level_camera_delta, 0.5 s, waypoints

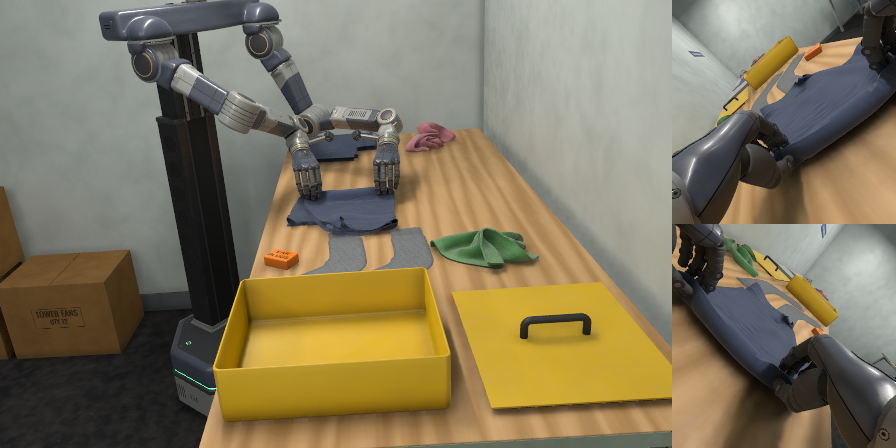R -109 605 1731, 7 95 -29, 24 -30 -92, 5, tips 18 43 121, 21 63 125, 5 62 125, -12 59 122, -27 59 110. L 86 604 1722, -6 95 -30, 18 31 94, 4, tips 17 -42 121, 21 -61 125, 4 -60 125, -13 -56 122, -27 -58 109. Base. Camera 639, -3 38 93, 100 8 0

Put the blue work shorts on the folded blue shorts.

R500459487505501501496t500514494i499486495m500494498r500499499l500500500 L499459488504500499496t501484493i500513495m500506497r500500499l500501500 B500500500
